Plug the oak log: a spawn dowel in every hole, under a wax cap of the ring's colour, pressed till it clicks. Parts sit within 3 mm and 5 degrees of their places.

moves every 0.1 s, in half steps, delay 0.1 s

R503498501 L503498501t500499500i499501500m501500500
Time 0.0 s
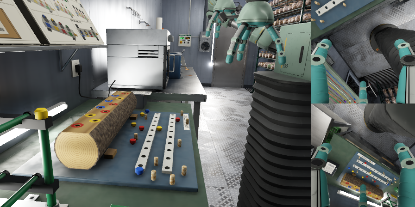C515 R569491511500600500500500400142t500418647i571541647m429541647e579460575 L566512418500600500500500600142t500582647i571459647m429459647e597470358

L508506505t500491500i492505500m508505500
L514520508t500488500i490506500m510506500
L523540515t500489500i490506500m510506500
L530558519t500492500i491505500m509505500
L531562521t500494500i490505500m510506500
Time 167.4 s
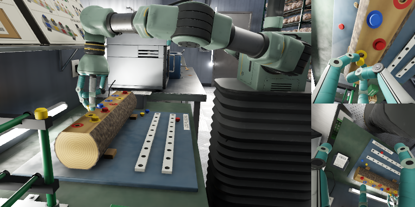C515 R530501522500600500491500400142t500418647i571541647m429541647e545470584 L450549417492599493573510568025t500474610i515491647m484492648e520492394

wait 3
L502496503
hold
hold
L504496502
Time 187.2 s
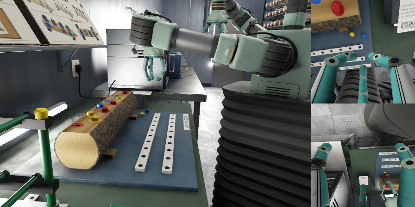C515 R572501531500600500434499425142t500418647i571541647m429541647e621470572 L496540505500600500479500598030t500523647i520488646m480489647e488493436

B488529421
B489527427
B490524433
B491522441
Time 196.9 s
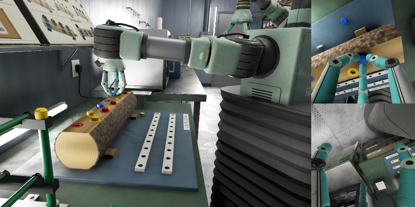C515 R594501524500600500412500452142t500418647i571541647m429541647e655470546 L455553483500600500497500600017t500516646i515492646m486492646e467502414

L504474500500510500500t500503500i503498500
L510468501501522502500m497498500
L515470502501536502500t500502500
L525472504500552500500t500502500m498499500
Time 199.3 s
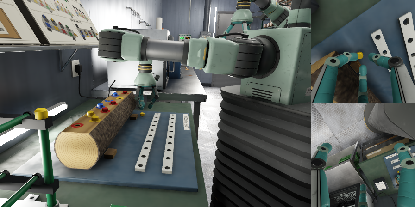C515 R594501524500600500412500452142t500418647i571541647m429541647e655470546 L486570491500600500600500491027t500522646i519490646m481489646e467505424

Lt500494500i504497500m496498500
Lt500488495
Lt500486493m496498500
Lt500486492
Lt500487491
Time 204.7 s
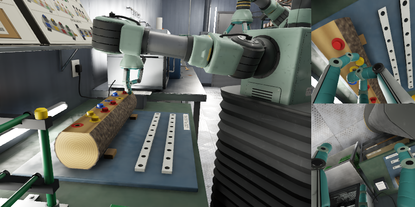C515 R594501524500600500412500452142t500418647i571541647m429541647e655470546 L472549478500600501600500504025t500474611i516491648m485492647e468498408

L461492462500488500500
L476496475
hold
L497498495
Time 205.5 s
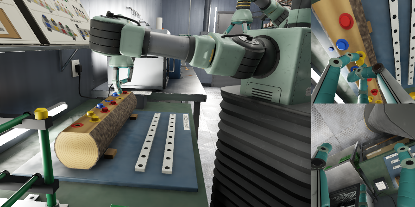C515 R594501524500600500412500452142t500418647i571541647m429541647e655470546 L464548471500600500599500511025t500474611i516491648m485492647e468498401

L504518500
L504526500
L504526500
hold
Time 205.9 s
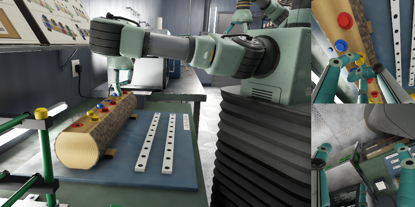C515 R594501524500600500412500452142t500418647i571541647m429541647e655470546 L464551471500600500599500511025t500474611i516491648m485492647e468499401

hold
hold
hold
hold
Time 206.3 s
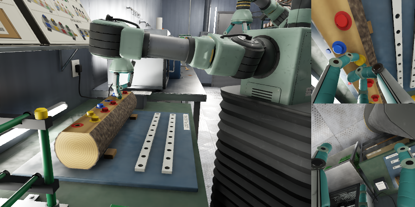C515 R594501524500600500412500452142t500418647i571541647m429541647e655470546 L464553471500600500599500511025t500474611i516491648m485492647e468500401

Lt500500499i504498500m496498499
hold
hold
Lt500500501i504498500m495497501
Li502499500m497498501
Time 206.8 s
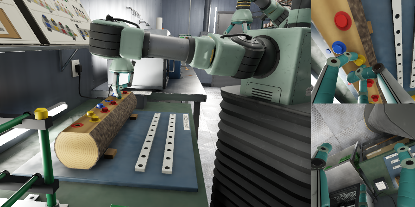C515 R594501524500600500412500452142t500418647i571541647m429541647e655470546 L464553471500600500599500511030t500474610i520489648m482490646e468500401

Lt500501500i501499499
Lt500500499m499499500
hold
Lt500500501
Lt500500501
hold
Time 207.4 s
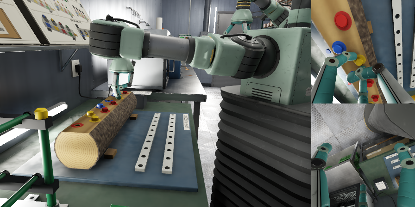C515 R594501524500600500412500452142t500418647i571541647m429541647e655470546 L464553471500600500599500511033t500474611i521488647m479488647e468500401

hold
Lt500500499
hold
L502490499
L502480499498498501500
L494474501496490505500t500500501
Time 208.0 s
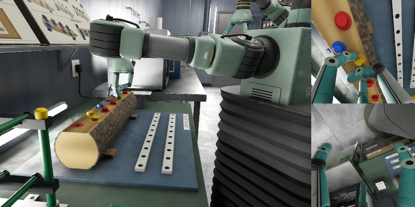C515 R594501524500600500412500452142t500418647i571541647m429541647e655470546 L464553471500600500599500511033t500474610i521488647m479488647e468500401

L483476503493480511500
L466484509490468518500
L448492514485456523500t500500499
L433500524484448528500
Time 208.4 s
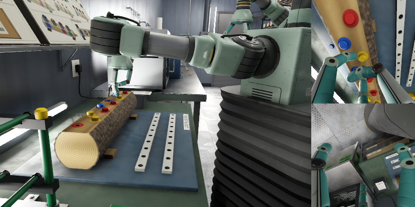C515 R594501524500600500412500452142t500418647i571541647m429541647e655470546 L461550471496600497598505520033t500475611i521488647m479488647e468498403

L424508529484442535500
L424518533488440542500t500500501
L426530532490442550500t500500501
L431542532495446554500
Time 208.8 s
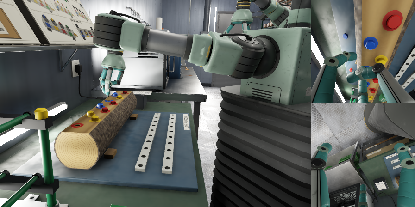C515 R594501524500600500412500452142t500418647i571541647m429541647e655470546 L449551475482597485585523547034t500474610i521488647m479488647e468496414

L431554529495450559500
L436562526496456551500t500500499e510526583
L442566523494462541500e512532583
L456564519494470522500e514532578
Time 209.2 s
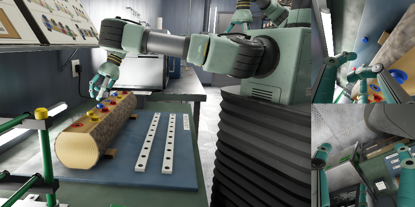C515 R594501524500600500412500452142t500418647i571541647m429541647e655470546 L437559480461588472558547567034t500474611i521488647m479488647e468498426

L470560513492478502500t500500501
L486552508494482485500t500500501
L499544503493486472500
L505532501495490473500
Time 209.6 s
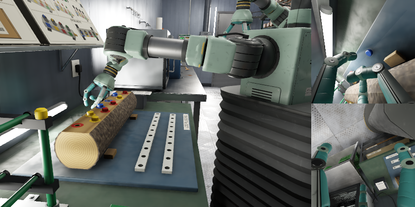C515 R594501524500600500412500452142t500418647i571541647m429541647e655470546 L430570482462584461544553572034t500474611i521488647m479488647e471504439

L507518500t500500499
L506506499499498491500
hold
Lt500500501
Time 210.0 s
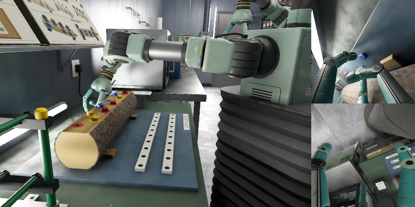C515 R594501524500600500412500452142t500418647i571541647m429541647e655470546 L431574482473587459547549573034t500474610i521488647m479488647e471506442

Lt500500501
hold
L502506499509500495500
L501514497518500487500t500500499
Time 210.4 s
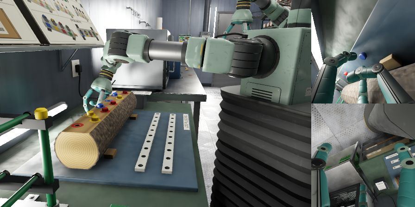C515 R594501524500600500412500452142t500418647i571541647m429541647e655470546 L431574482473587459547549573034t500474611i521488647m479488647e471506442

L501520497523500484500
L500518496521500485500
L501510497515500491500t500500501
hold
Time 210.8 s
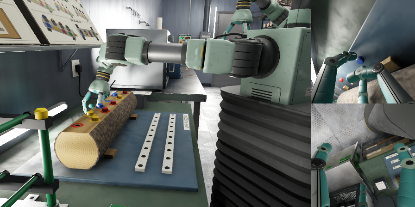C515 R594501524500600500412500452142t500418647i571541647m429541647e655470546 L431578482480593469551537578034t500474610i521488647m479488647e470508437

hold
hold
Lt500500499
L503498498
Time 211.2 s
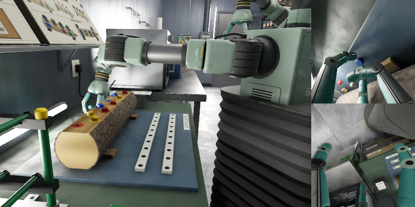C515 R594501524500600500412500452142t500418647i571541647m429541647e655470546 L431578483481594471551534579034t500474611i521488647m479488647e469509435

Li497502501m504502501
hold
Li496502500m504502500
Li495503499m505503499
Li495503499m505503499
